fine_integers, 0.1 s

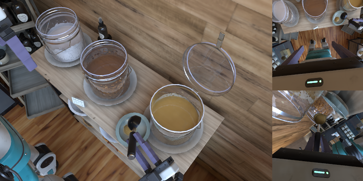R 389 -355 161, 22 96 17, -73 28 -62, 26. L 304 -25 449, 0 0 -100, 0 -100 0, 128. Camera 241 -536 886, 36 36 -86, 66 -75 -4
38927,-35484,16059,-12080,7543,5475,2601,30375,-2460,44898,31399,-3,1,12800

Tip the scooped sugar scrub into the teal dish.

38879,-35505,16004,-12776,7115,5301,5,30382,-2449,44897,31395,-2,0,12800
